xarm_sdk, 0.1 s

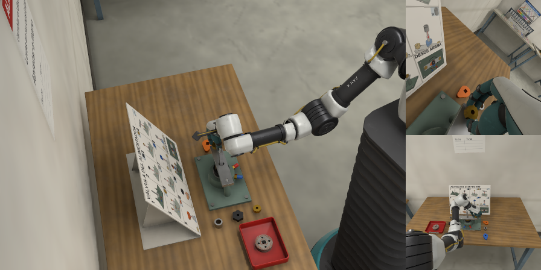R 494 -437 110, 0 1 -100, -17 -99 -1, 18, tips 9 30 123, 24 62 124, 6 65 124, -10 40 61, -21 40 55. Base. Camera 1062 680 1562, -28 -61 -74, -88 48 -5
arm.set_servo_cartesian([494.5, -437.4, 109.9, -179.6, -0.2, -9.7])
arm.set_gripper_position(159)
arm.move_thumb(8.9, 30.3, 123.1)
arm.move_index(23.7, 61.7, 124.1)
arm.move_middle(5.8, 64.8, 123.9)
arm.move_ring(-9.8, 40.3, 61.2)
arm.move_little(-20.7, 39.7, 55.3)
base.move(0.0, 0.0, 0.0)

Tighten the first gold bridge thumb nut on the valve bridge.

arm.set_servo_cartesian([493.9, -438.2, 110.5, -180.1, 0.1, -29.2])
arm.set_gripper_position(13)
arm.move_thumb(20.1, 58.4, 112.1)
arm.move_index(21.7, 50.7, 120.1)
arm.move_middle(5.7, 51.4, 118.7)
arm.move_ring(-9.8, 40.3, 58.2)
arm.move_little(-19.9, 39.0, 54.2)
base.move(0.0, 0.1, 0.0)
